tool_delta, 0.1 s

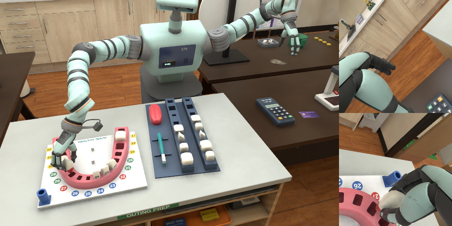R -329 636 604, 0 100 0, -60 0 -80, 23, tips 12 21 104, 17 57 105, 3 57 105. L 512 440 1099, 0 100 0, -26 0 97, 81, tips 13 10 103, 18 -89 104, 3 -90 105. Base. Camera 733, 0 58 81, 100 0 0

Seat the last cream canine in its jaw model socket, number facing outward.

R502500505500500500485t501516496i500490497m500493498 L500500500500500500500 B500500500
